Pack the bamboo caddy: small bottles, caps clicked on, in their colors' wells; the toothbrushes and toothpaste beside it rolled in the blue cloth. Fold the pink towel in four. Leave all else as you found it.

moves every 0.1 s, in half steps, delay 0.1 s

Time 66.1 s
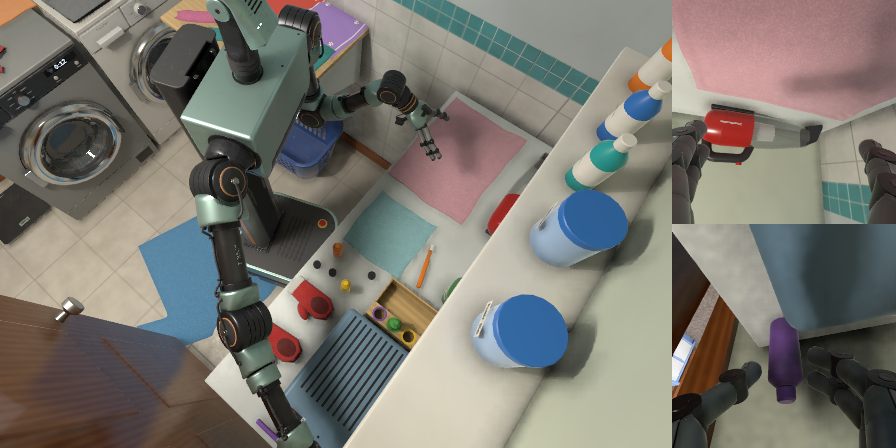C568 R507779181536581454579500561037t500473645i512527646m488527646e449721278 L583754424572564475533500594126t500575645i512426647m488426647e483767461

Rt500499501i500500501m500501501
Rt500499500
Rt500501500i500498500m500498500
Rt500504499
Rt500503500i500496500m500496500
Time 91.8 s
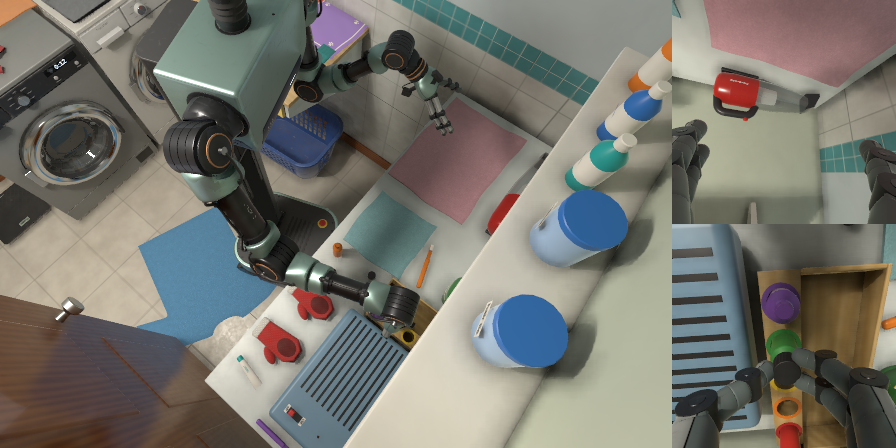C568 R541770284509600498564496577013t500484645i512515646m488515646e463723317 L583721425572564475533500594126t500575645i512426647m488426647e483734461

Rt500499500i500501500m500501500
Rt500498500i500502500m500502500
Rt500497500i500503500m500503500
Rt500496500i500504500m500504500
Rt500493500i500508500m500508500
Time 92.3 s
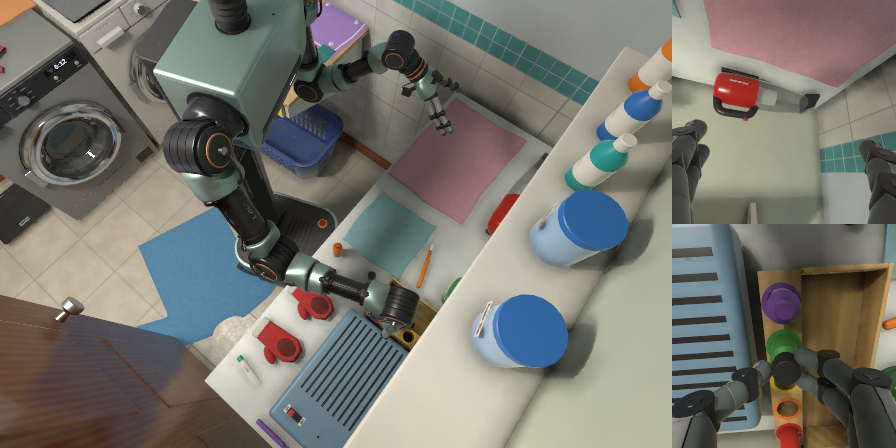C568 R541770284509600498564496577019t500481645i512518646m488518646e463723317 L583721425572564475533500594126t500575645i512426647m488426647e483734461

Ri500506500m500506500
hold
hold
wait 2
R497474503499498498500
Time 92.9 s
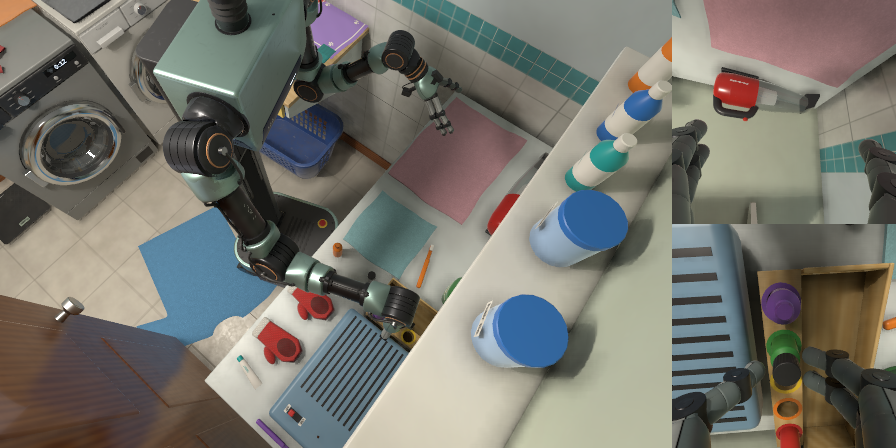C568 R541770284509600498564496577032t500475645i512524646m488524646e463723317 L583721425572564475533500594126t500575645i512426647m488426647e483734461

R493454505497496497500
R484458510496494495500
R475476519496492495500
R458488530499490496500
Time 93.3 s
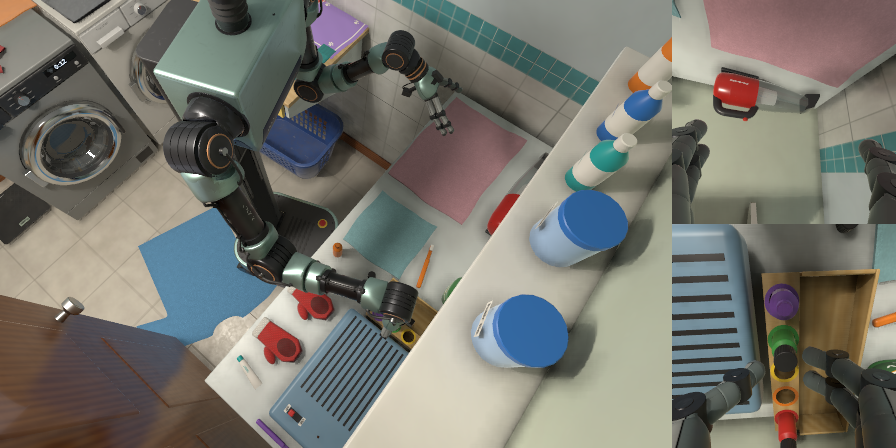C568 R540764285512599496561496579032t500475645i512524646m488524646e461723317 L583721424572564475533500594126t500575645i512426647m488426647e483734461

R441492542499490498500
R427494551499488496500
R421496558497488497500
R418498561497488499500
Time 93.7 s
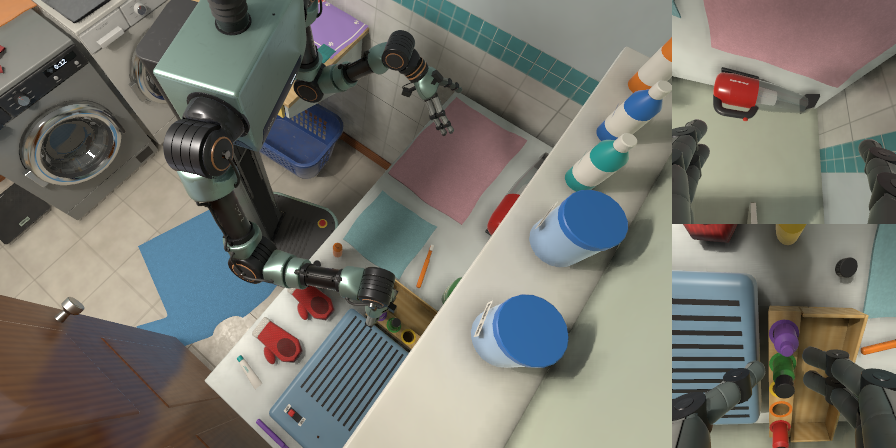C568 R529762294515599495555496583032t500475645i512524646m488524646e447727318 L583721424572564475533500594126t500575645i512426647m488426647e483734461

R421498560499488498500
R427500558502488499500
R433502556503486503500
R431506556502484506500
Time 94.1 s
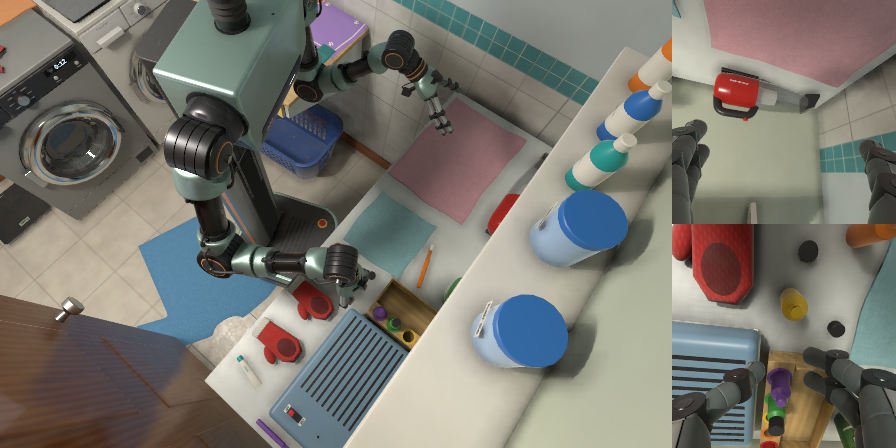C568 R512761306517598495547496588032t500475645i512524646m488524646e428729322 L582721425572564475533500594126t500575645i512426647m488426647e483734461

R433508556501486504500
R433510556501486504500
R436514553501484504500
R445518547501484504500
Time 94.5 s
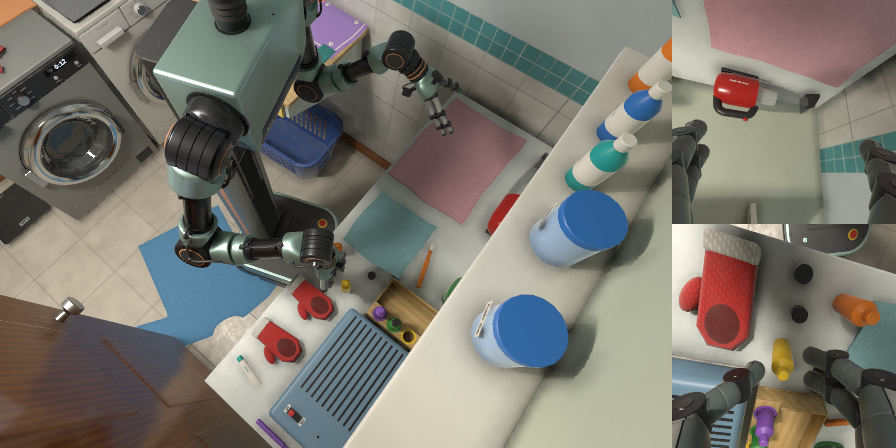C568 R497763318515599498537496593032t500475645i512524646m488524646e413728330 L583721425572564475533500594126t500575645i512426647m488426647e483734461

R453524540501488504500
R464538536501490504500
R475546532501492504500
R485542522501494502500
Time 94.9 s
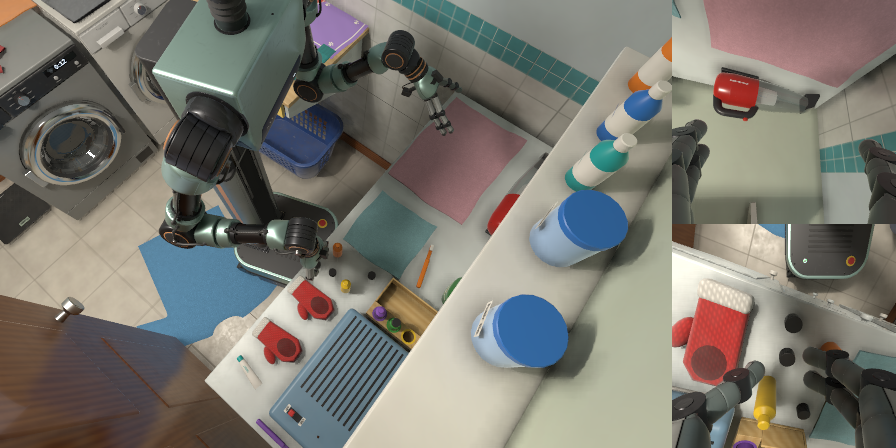C568 R487769327512599500528496596032t500475645i512524646m488524646e404727343 L583721425572564475533500594126t500575645i512426647m488426647e483734461

R491534516501496502500
R493520509
R497506503
hold
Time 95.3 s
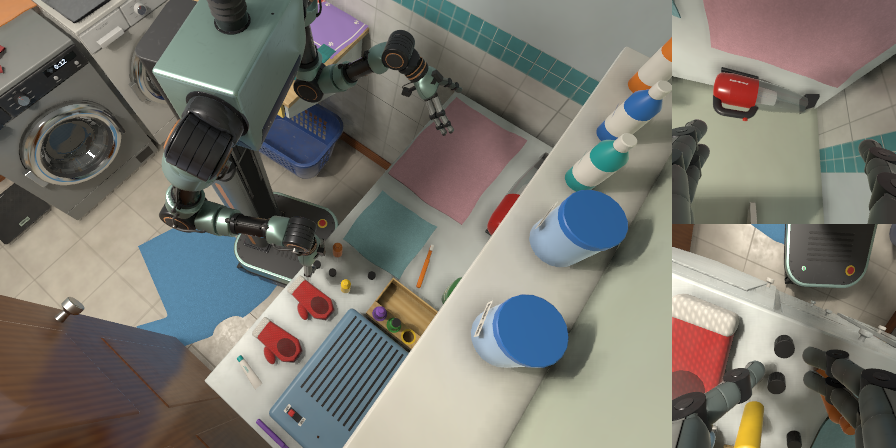C568 R485777331510599501525496597032t500475645i512524646m488524646e403727351 L583721425572564475533500594126t500575645i512426647m488426647e483734461

hold
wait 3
R499500498
hold
hold
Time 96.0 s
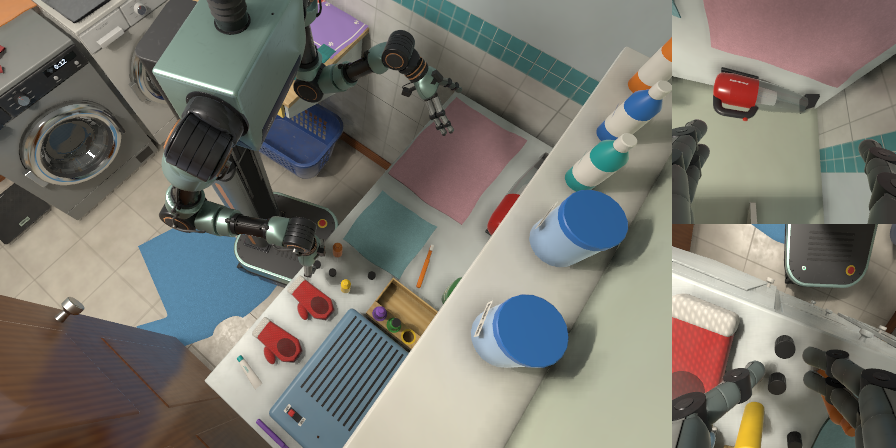C568 R485777331511599501525496597032t500475645i512524646m488524646e403727351 L583721425572564475533500594126t500575645i512426647m488426647e483734461

hold
R499508503
R499518503
R499528503499498498500
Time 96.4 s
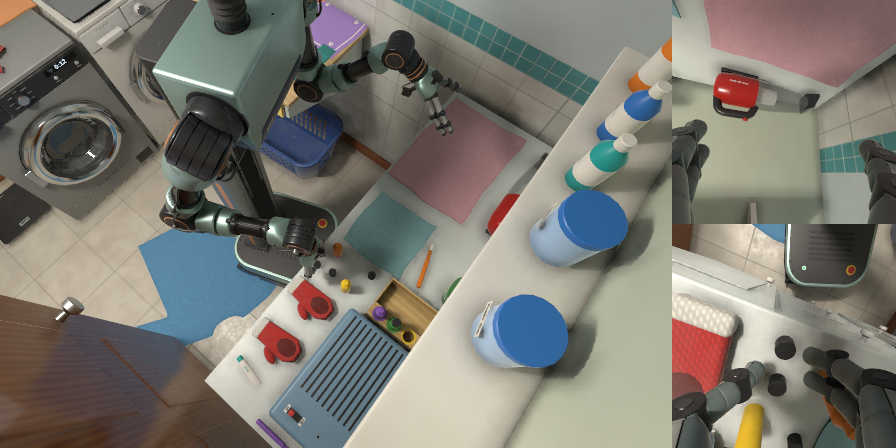C568 R485779331511599502525496597032t500475645i512524646m488524646e403727351 L583721425572564475533500594126t500575645i512426647m488426647e483734461

R498534501
R498530501
R498520501
R500508500
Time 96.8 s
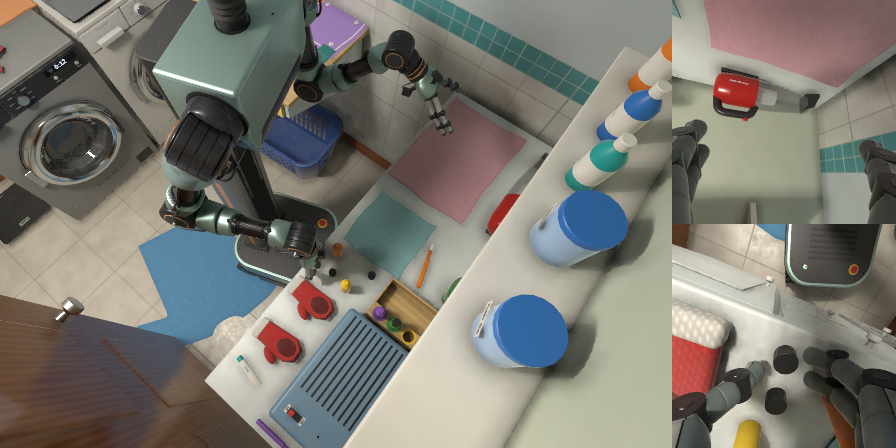C568 R485785331511599501524496597032t500475645i512524646m488524646e403727353 L583721425572564475533500594126t500575645i512426647m488426647e483734461

hold
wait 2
R498500501
R498506501502502499500
R498510501
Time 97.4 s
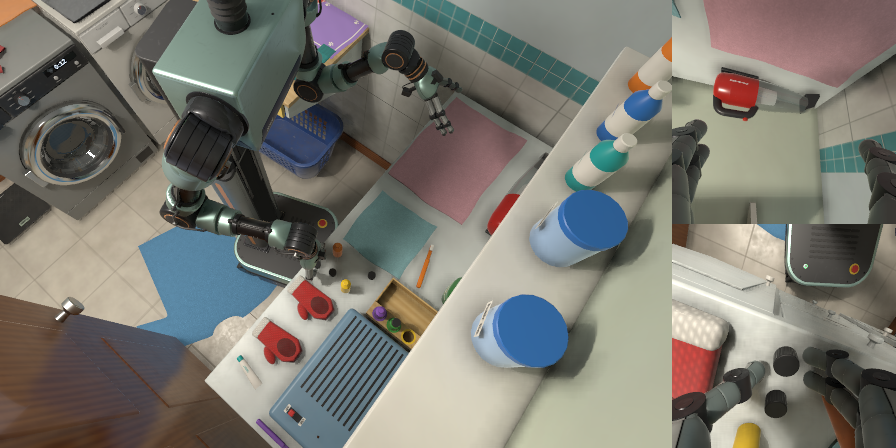C568 R486786331511599501524496597032t500475645i512524646m488524646e403727353 L583721425572564475533500594126t500575645i512426647m488426647e483734461

R500510500
R498508501
hold
hold
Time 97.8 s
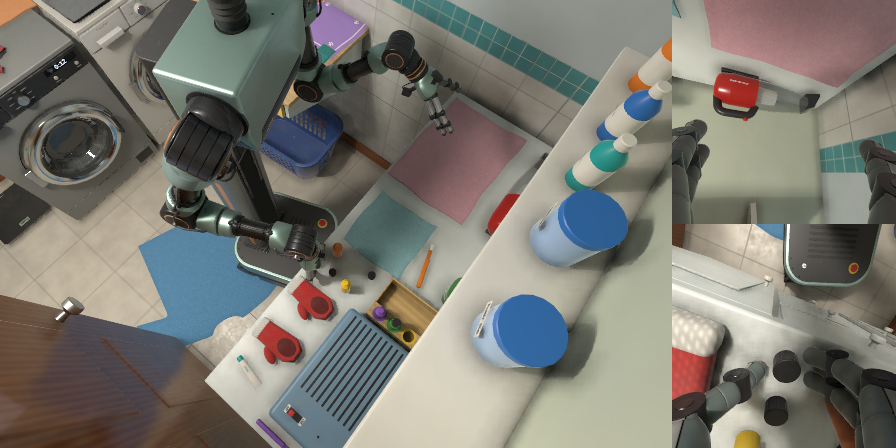C568 R486788331512599502525495597032t500475645i512524646m488524646e403727353 L583721425572564475533500594126t500575645i512426647m488426647e483734461

hold
Rt500505500i500496500m500496500
hold
Ri500496500m500496500
Rt500505500i500496500m500496500
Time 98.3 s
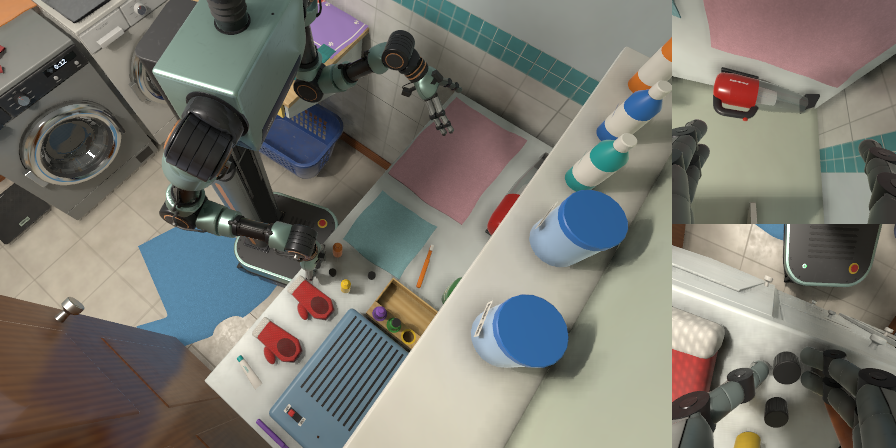C568 R486788331512599502525495597025t500479645i512521646m488522646e403727353 L583721425572564475533500594126t500575645i512426647m488426647e483734461

Rt500504500i500496500m500496500
Rt500504500i500496500m500496500
Rt500504500i500496500m500496500
Rt500499500i500496500m500501500
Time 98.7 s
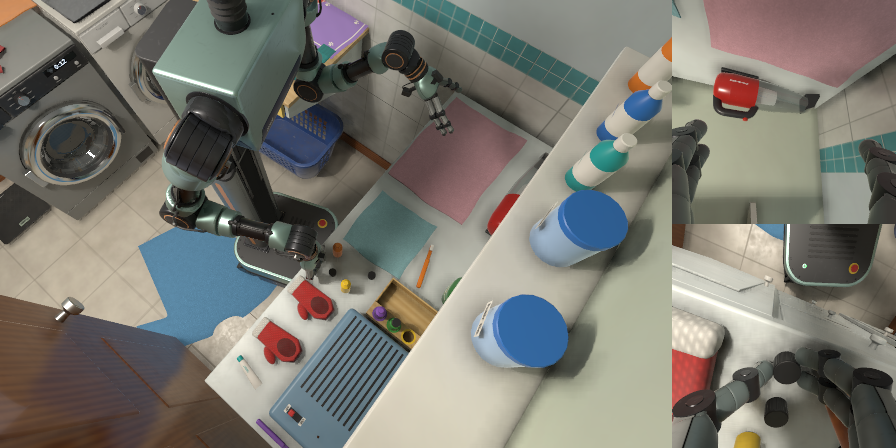C568 R486788331512599502525495597018t500483645i512517646m488518647e403727353 L583721425572564475533500594126t500575645i512426647m488426647e483734461

Rt500503499i500498499m500498499
Rt500510496i500493497m500492497
Rt500515494i500491496m500489496
Rm500490497
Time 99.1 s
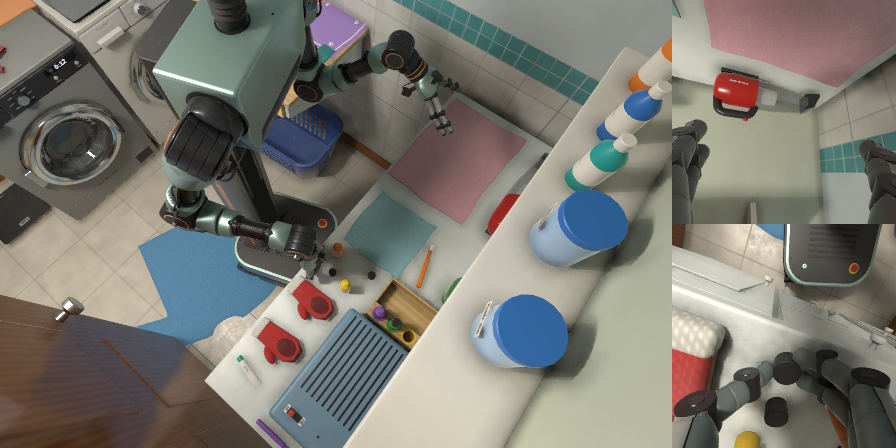C568 R486788331512599502525495597015t500484645i512516646m488517646e403727353 L583721425572564475533500594126t500575645i512426647m488426647e483734461

hold
Ri500491497
hold
Rm500490497
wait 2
R501480502501500502500
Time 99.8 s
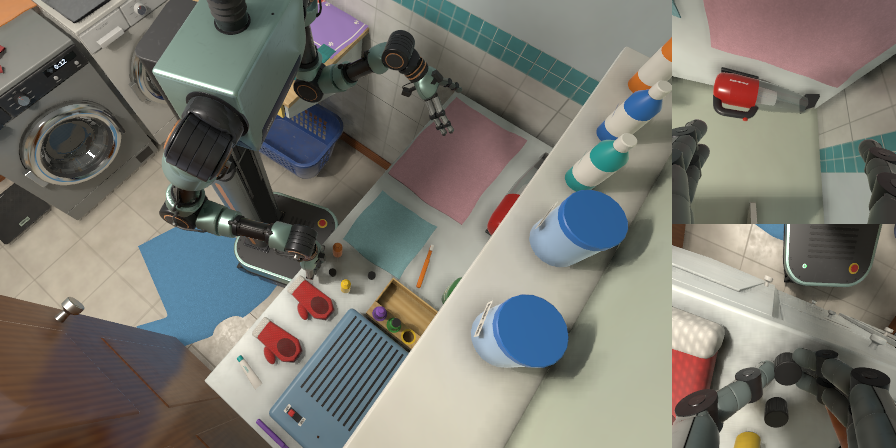C568 R486788331512599502525495597014t500485645i512515646m488517646e403727353 L583721425572564475533500594126t500575645i512426647m488426647e483734461

R501460502501500504500
R500442500500500506500
R500430500500500506500
R507424502m500489496
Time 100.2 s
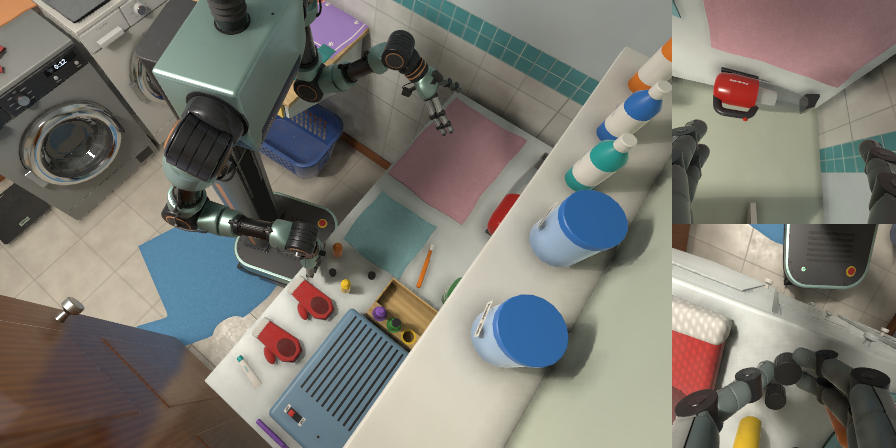C568 R486781331509600502525495597014t500485645i512515646m488517646e404728352 L583721425572564475533500594126t500575645i512426647m488426647e483734461

R516430503501500504500t500514494i500489496m500488496
R518444504t500516493i500488496m500486495
R516462503t500517492i500487495
R509484501
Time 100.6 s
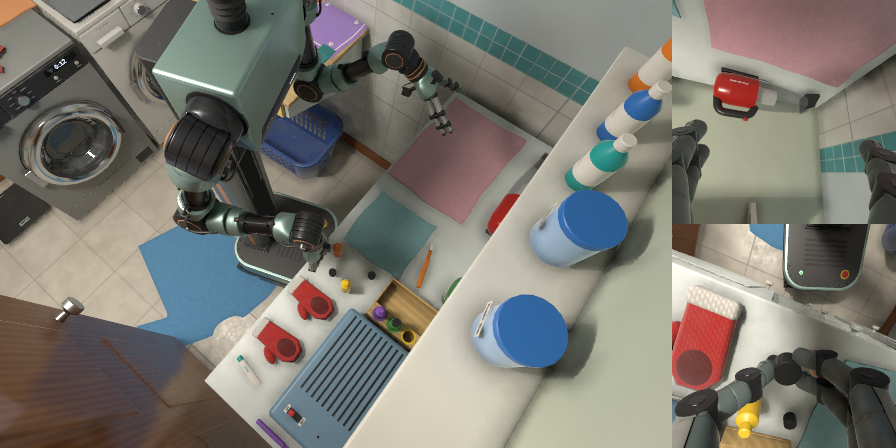C568 R489767331507600503525496597014t500485645i512515646m488516646e412730351 L583721425572564475533500594126t500575645i512426647m488426647e483734461

R503494501
hold
hold
hold
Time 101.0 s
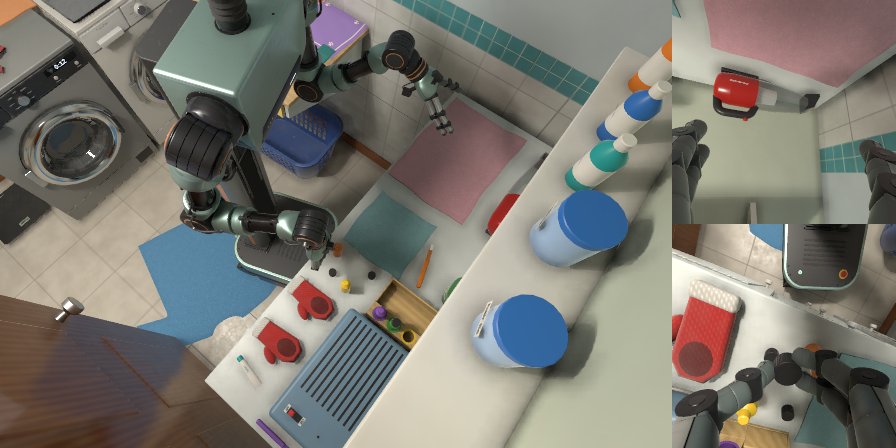C568 R490765331506600503525496597013t500485645i512515646m488516646e414731351 L583721425572564475533500594126t500575645i512426647m488426647e483734461

hold
B501504500
B504513500
B508522500
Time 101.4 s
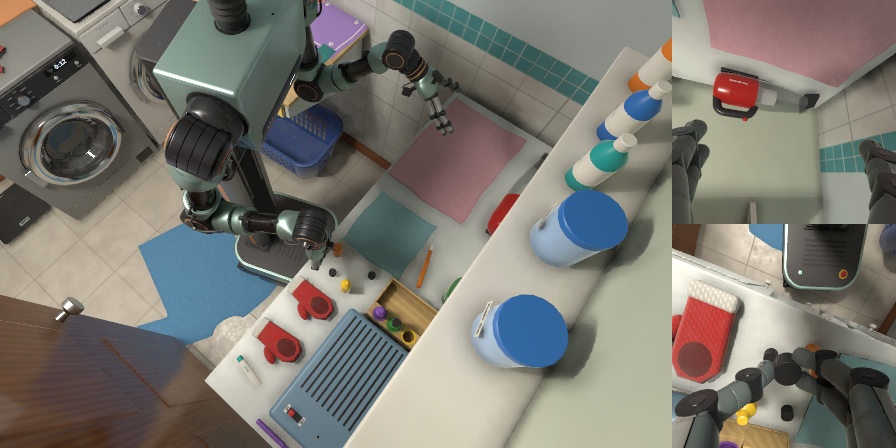C568 R490765332506600503525495597013t500485645i512515646m488516646e414731352 L583721425572564475533500594126t500575645i512426647m488426647e483734461

B508523500
B504514500
hold
hold
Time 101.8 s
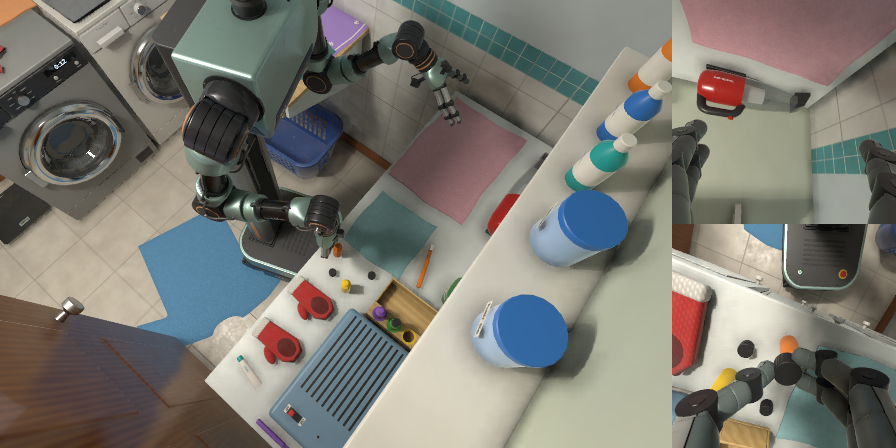C568 R497764340506600502525496597013t500485645i512515646m488516646e420731359 L590722434572565474533501594126t500575645i512426647m488426647e489734468

hold
hold
hold
hold
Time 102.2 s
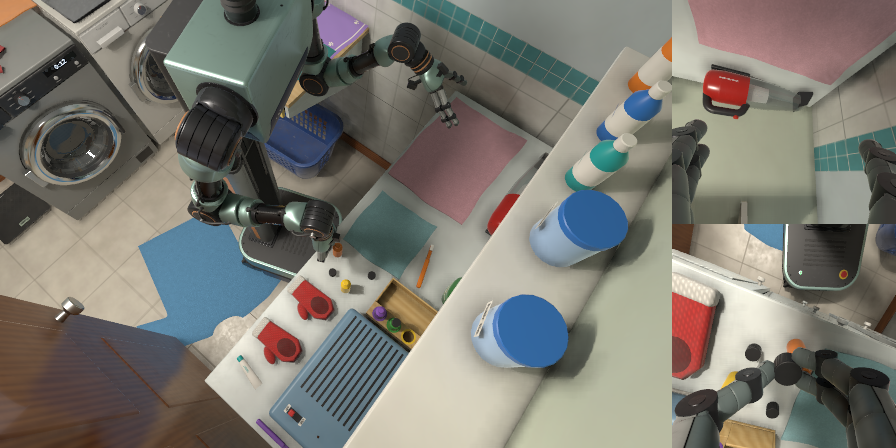C568 R494765337507600503525495597013t500485645i512515646m488516646e419731358 L587721430572564475533500594126t500575645i512426647m488426647e488734468

hold
hold
hold
R504500501
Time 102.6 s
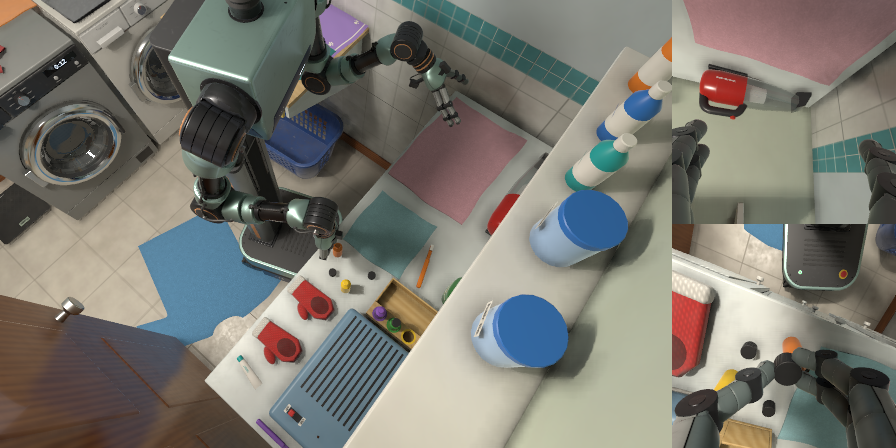C568 R495765339506600503525496597013t500485645i512515646m488516646e419731359 L588721432572564475533500594126t500575645i512426647m488426647e488734468

R517500505
R524502508502500499500
R524506508
R517508507
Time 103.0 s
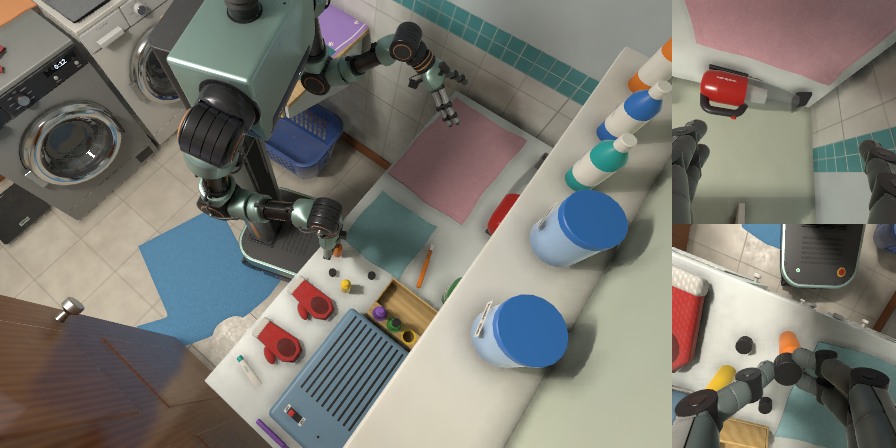C568 R499765340506600504525495597013t500485645i512515646m488516646e423732361 L588721432572564475533500594126t500575645i512426647m488426647e488734468

R506510504
R499508503
R498506501
R500504500
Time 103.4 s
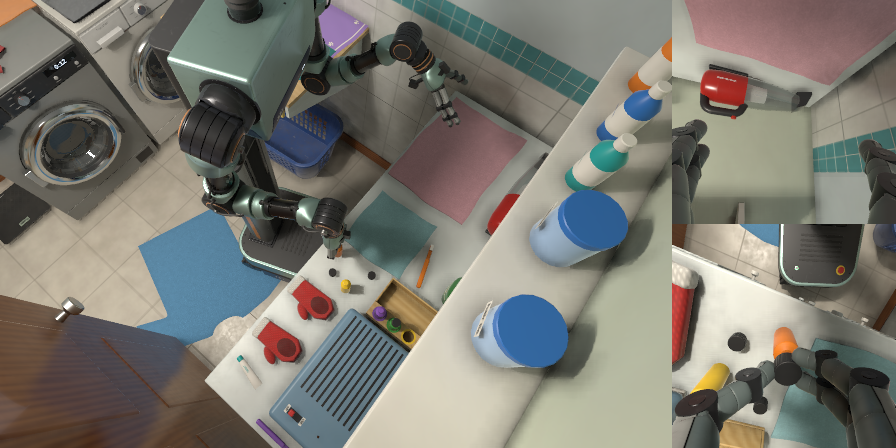C568 R501767340506600504525494597013t500485645i512515646m488516646e426733364 L588721432572564475533500594126t500575645i512426647m488426647e488734468

hold
hold
Rm500485494 L498498501
hold
hold
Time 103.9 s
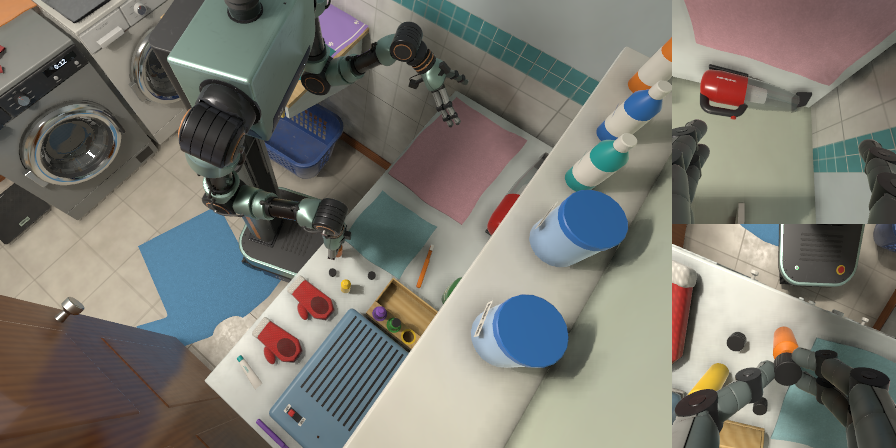C568 R501768340507600504525494597013t500485645i512515646m488516646e426733364 L588721432572564475533500594126t500575645i512426647m488426647e488734468

R499500503
R499504504
hold
hold
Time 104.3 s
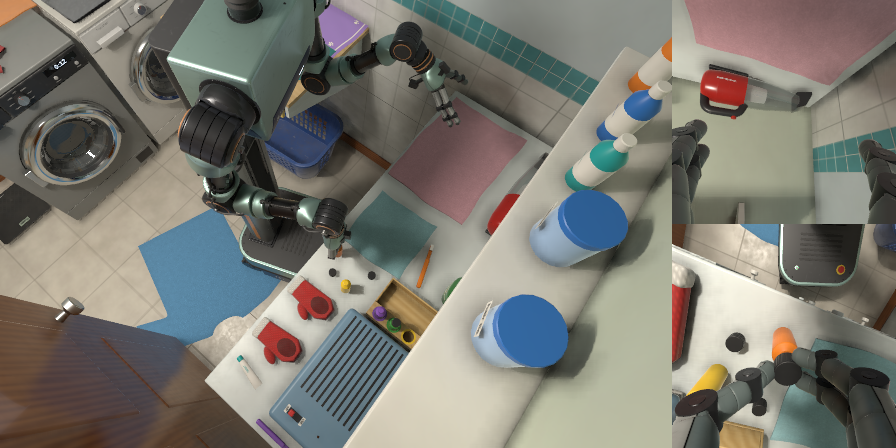C568 R501769341507600504525494597013t500485645i512515646m488516646e426732365 L588721432572564475533500594126t500575645i512426647m488426647e488734468

R498500501
hold
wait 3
R500500500
R500502500
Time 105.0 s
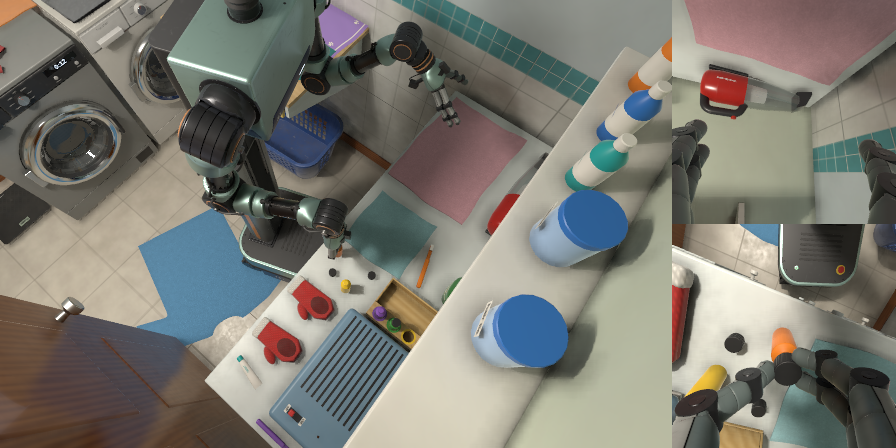C568 R501769341507600504525494597013t500485645i512515646m488516646e426732366 L588721432572564475533500594126t500575645i512426647m488426647e488734468

R498504501
R498506501
R498506501
R498506501
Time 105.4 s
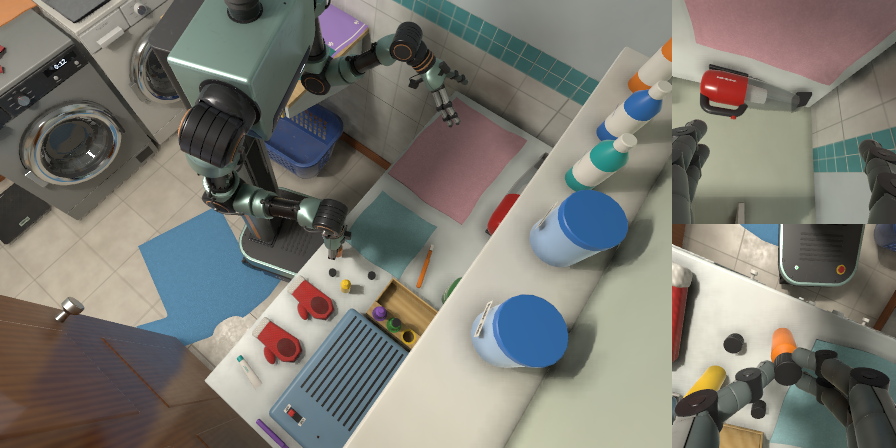C568 R502770341507600504525495597013t500485645i512515646m488516646e426732366 L588721432572564475533500594126t500575645i512426647m488426647e488734468

R498508501
R498508501
R497506499
R497506499
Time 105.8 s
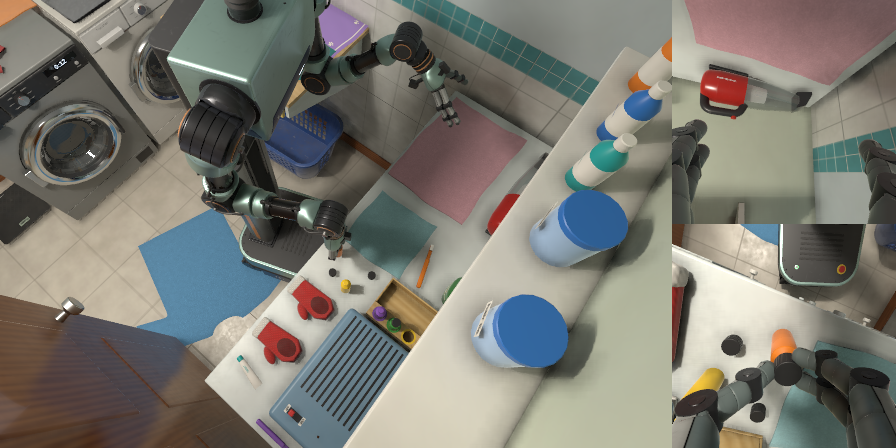C568 R502771341507600504525494597013t500485644i512515646m488516646e426732366 L588721432572564475533500594126t500575645i512426647m488426647e488734468

R498498501
hold
hold
hold
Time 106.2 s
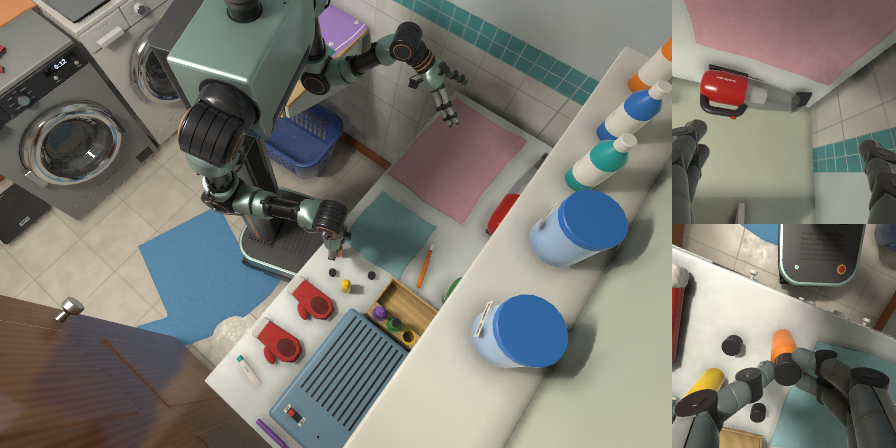C568 R502771341507600504525494597013t500485644i512515646m488516646e426732366 L588722432572564475533500594126t500575645i512426647m488426647e488734468

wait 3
R498502501
hold
R498504501
hold
R498506501
R497508499
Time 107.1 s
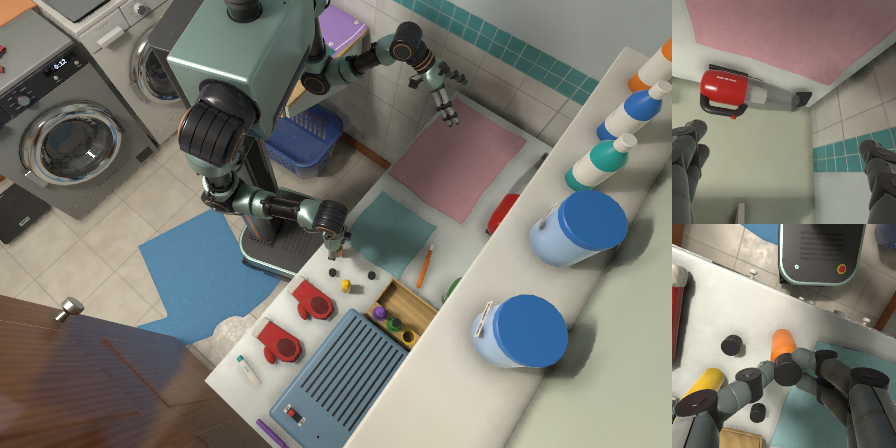C568 R502772341507600504525495597013t500485644i512515646m488516646e426732366 L588721432572564475533500594126t500575645i512426647m488426647e488734468

R497508499
R498510501
hold
R498510501
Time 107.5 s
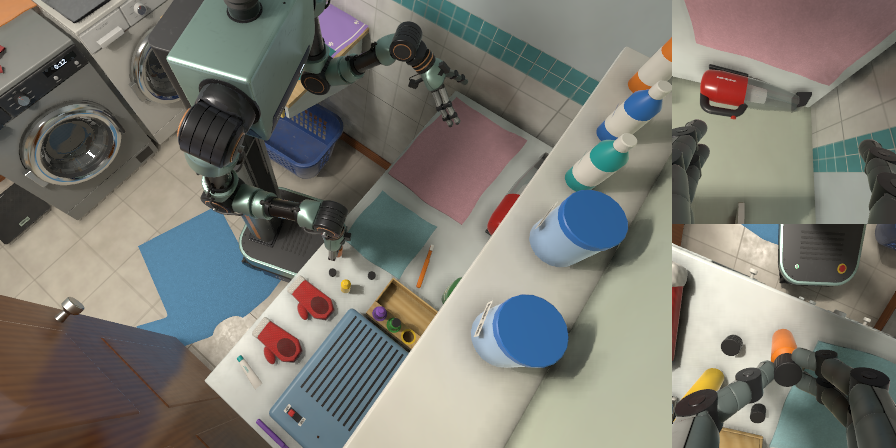C568 R502772341507600504525495597013t500485644i512515645m488516646e425732365 L588721432572564475533500594126t500575645i512426647m488426647e488734468

R497512499t500516493i500488496
hold
R496512501
hold
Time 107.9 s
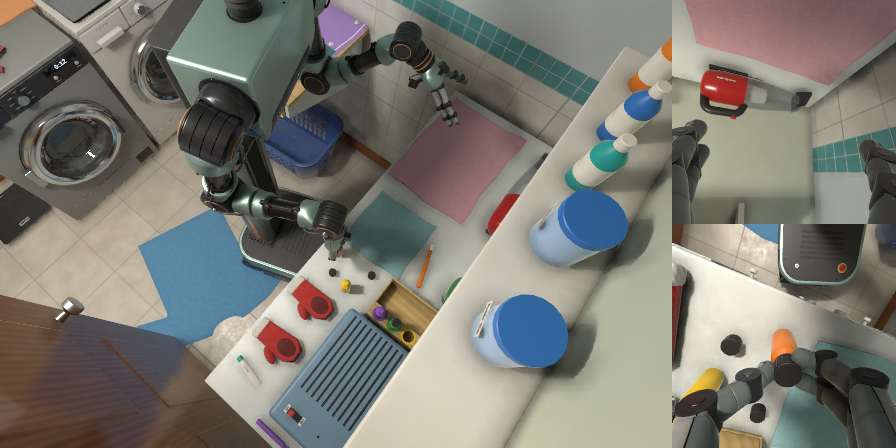C568 R502772341507600504525495597013t500485644i512515645m488516646e425732365 L588721432572564475533500594126t500575645i512426647m488426647e488734468

hold
R497508499
R494490502500500500500
R494470502497500497500
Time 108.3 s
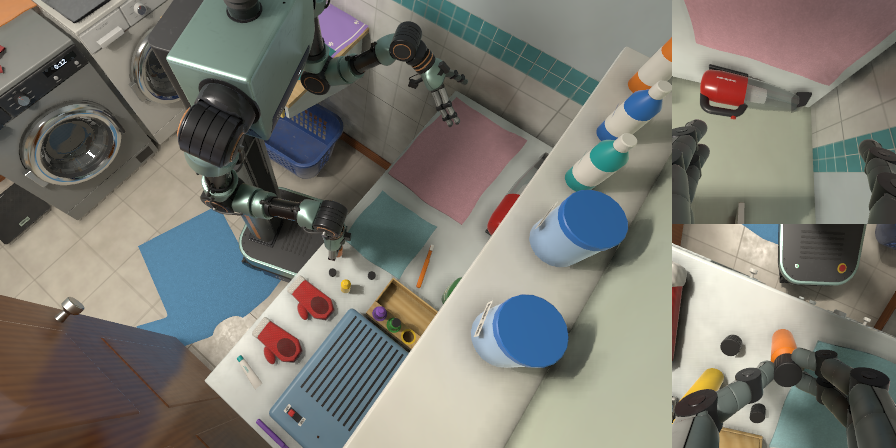C568 R502772341507600504525495597013t500485644i512515646m488516646e425732365 L588721432572564475533500594126t500575645i512426647m488426647e488734468

R501454497495502493500
R511450490495506493500
R530454472495512491500
R552462454493514492500
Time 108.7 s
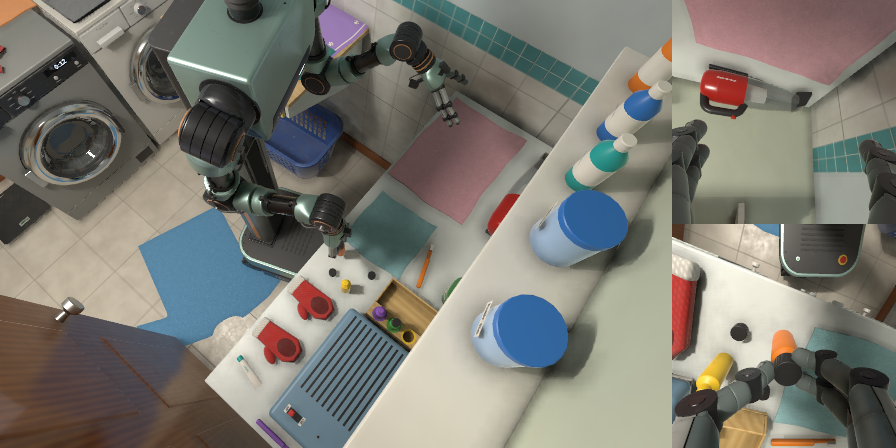C568 R504763339512599500528496596013t500485644i512515646m488516646e427732367 L588721432572564475533500594126t500575645i512426647m488426647e488734468

R566470441495514491500
R575476435495514491500
R571486437495514493500
R568492440498514494500
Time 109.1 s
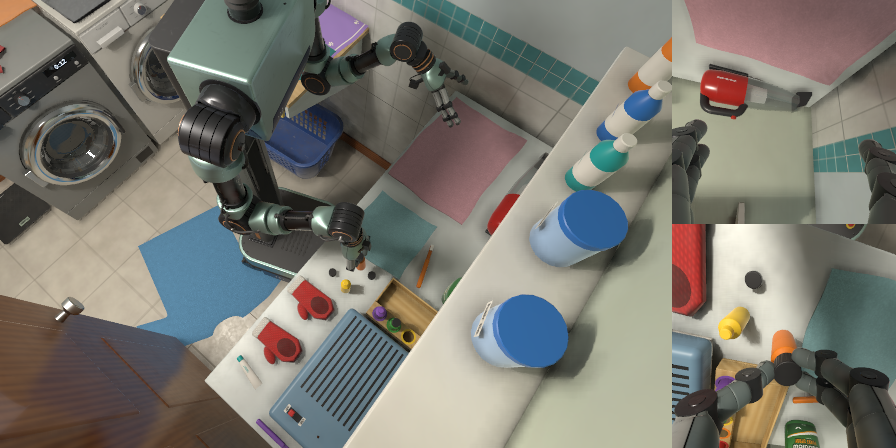C568 R519757326517598495538498593013t500485644i512515646m488516646e438734352 L588721431572564475533500594126t500575645i512426647m488426647e488734468

R563494444501514497500
R565496443503514501500
R564498441503514501500
R563498439504516501500
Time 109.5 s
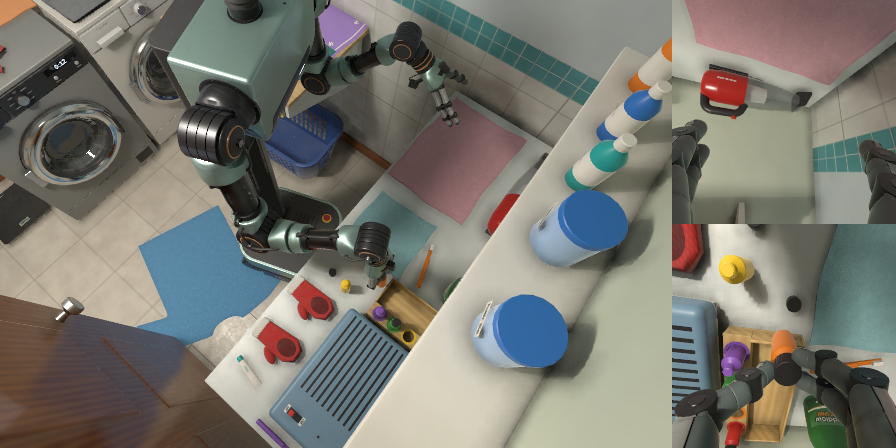C568 R533757313517598494548497588013t500485644i512515646m488516646e451732339 L588721432572564475533500594126t500575645i512426647m488426647e488734468

R560498441504516501500
R559496439503514501500
R556498442503514503500
R555498440503516503500
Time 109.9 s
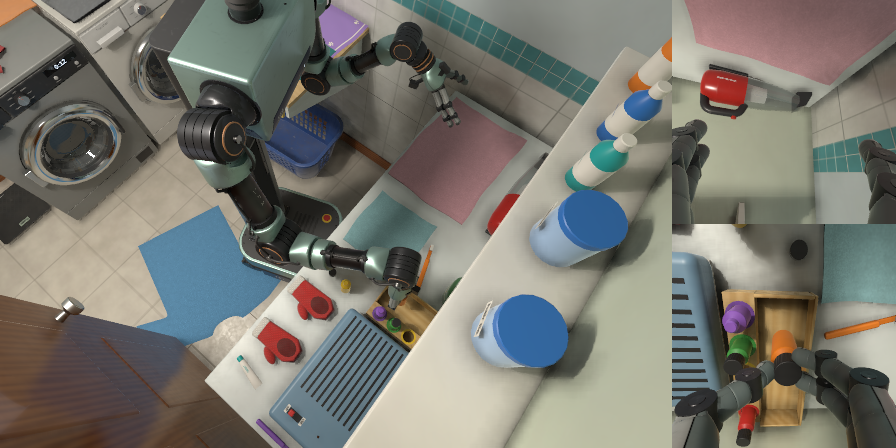C568 R546757300514599495557495582013t500485644i512515646m488516646e465726329 L588721431572564475533500594126t500575645i512426647m488426647e488734468

R552498437503518501500
R546498433503518501500
R540500422503520501500
R530504417503522501500
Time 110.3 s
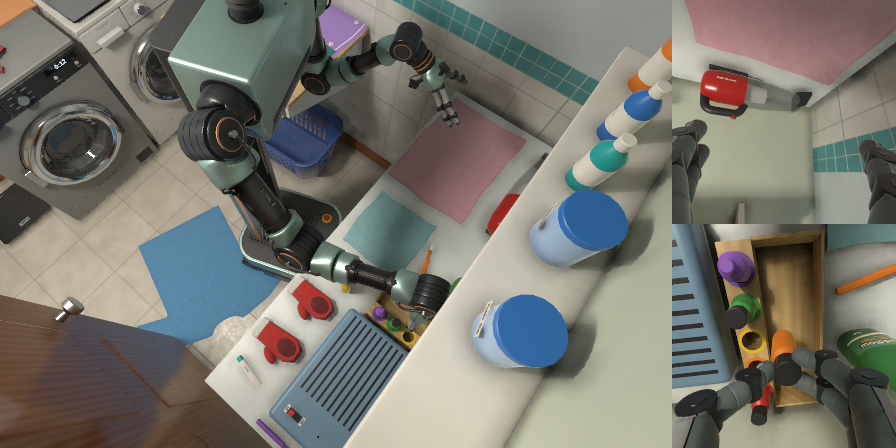C568 R558757285511599497568495573013t500485644i512515646m488516646e479716322 L588721432572564475533500594126t500575645i512426647m488426647e488734468

R516508426503522501500
R506510440502518499500
R499516460
R494520477
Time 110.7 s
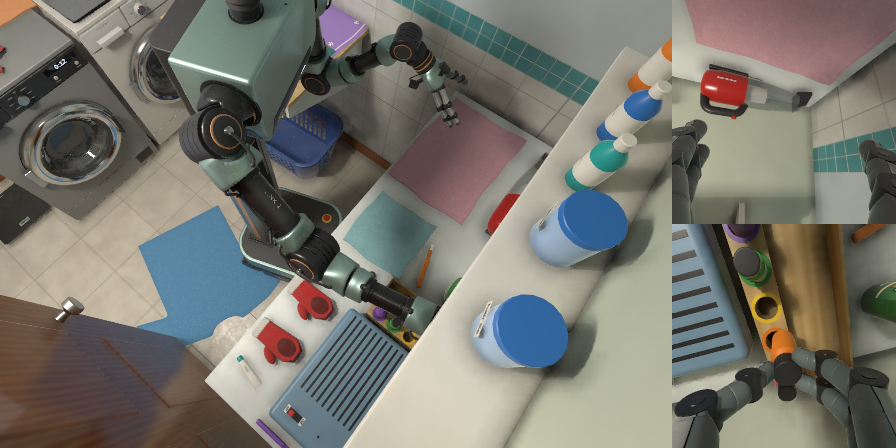C568 R561760270510599498577494563013t500485644i512515646m488516646e487705314 L588721431572564475533500594126t500575645i512426647m488426647e488734468

R495512491
hold
hold
hold
hold
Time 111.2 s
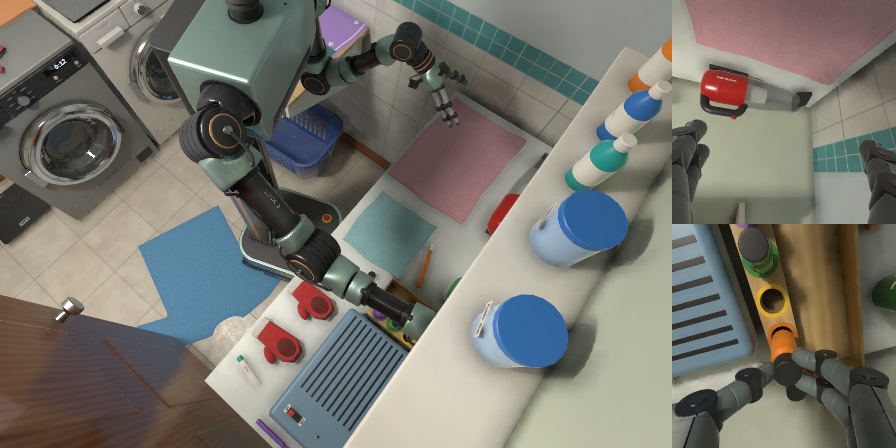C568 R561762268510599497577494563013t500485644i512515646m488516646e487704313 L588721432572564475533500594126t500575645i512426647m488426647e488734468

R497498503500502500500
R497500503
R495502504
hold
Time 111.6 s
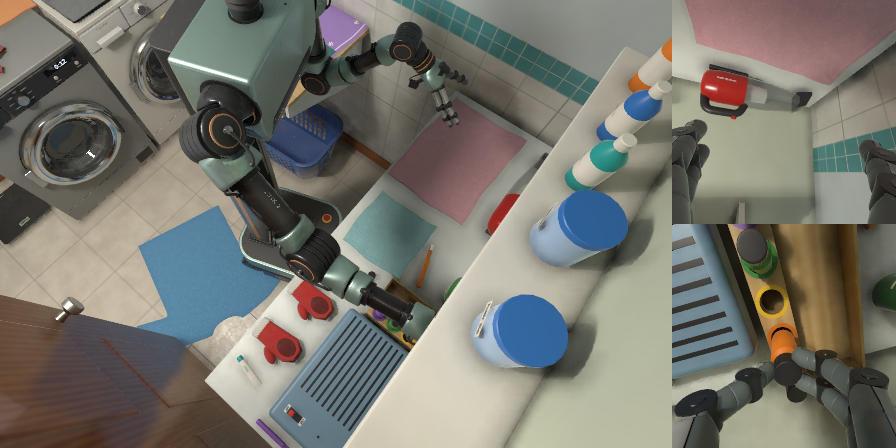C568 R561763268510599497578494562013t500485644i512515646m488516646e487704313 L588721431572564475533500594126t500575645i512426647m488426647e488734468

R497500503
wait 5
R497496503
hold
hold
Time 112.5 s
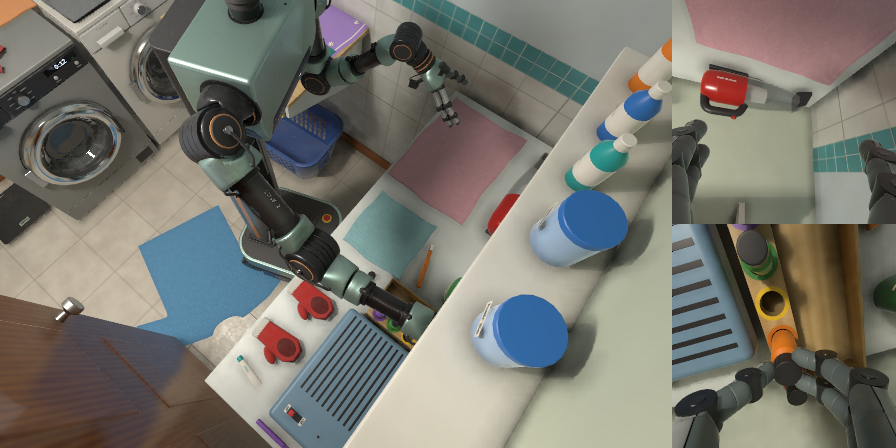C568 R560763269510599497578494562013t500485644i512515646m488516646e487705313 L588721431572564475533500594126t500575645i512426647m488426647e488734468

hold
R496498501
hold
R498500501
R498504501
R498506501
R499508503
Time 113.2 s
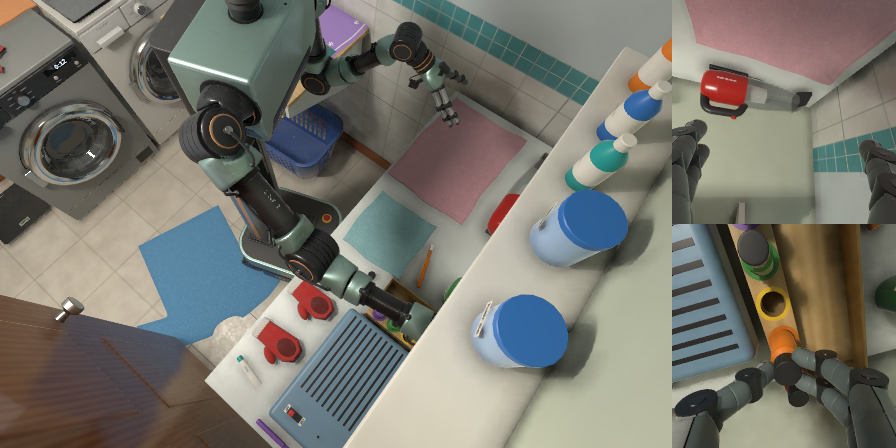C568 R560764268510599497578494562013t500485644i512515646m488516646e487705313 L588721431572564475533500594126t500575645i512426647m488426647e488734468

R499508503
R499508503
R496508501
R498506501
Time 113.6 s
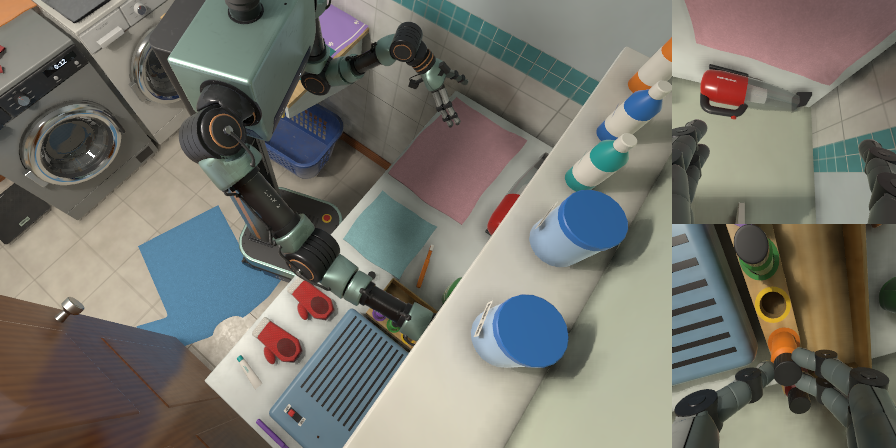C568 R560766268510599497578494562013t500485644i512515646m488516646e487704313 L588721431572564475533500594126t500575645i512426647m488426647e488734468

R498508501
R499506503
R497506503
R497508503
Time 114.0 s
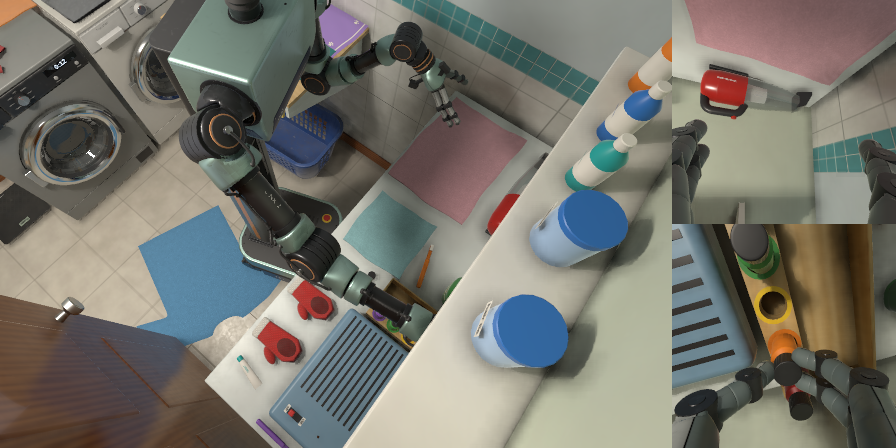C568 R560768268510599497578494562013t500485644i512515646m488516646e488704314 L588721431572564475533500594126t500575645i512426647m488426647e488734468

R499508503
R499506503
R499504503
Rt500515494i500487495m500485494
